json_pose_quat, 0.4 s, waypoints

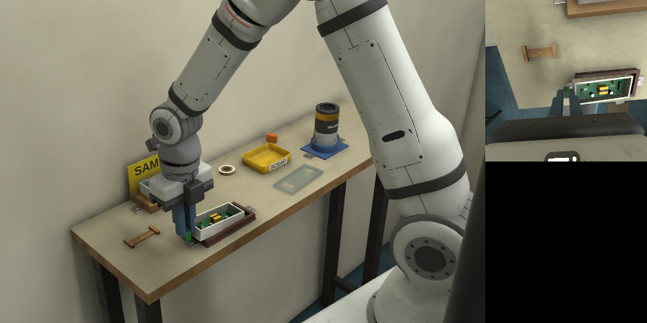R 467 172 45, 0 0 -100, 14 -99 0, 11. Base. Camera -256 561 654, 70 -51 -50, -59 -81 -1
{"arm": {"position": [0.467, 0.172, 0.045], "rotation": [0.002, 0.997, 0.072, 0.000], "gripper": 0.011}, "base": [0.000, 0.000, 0.000]}

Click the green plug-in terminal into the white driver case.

{"arm": {"position": [0.468, 0.163, 0.044], "gripper": 0.000}}
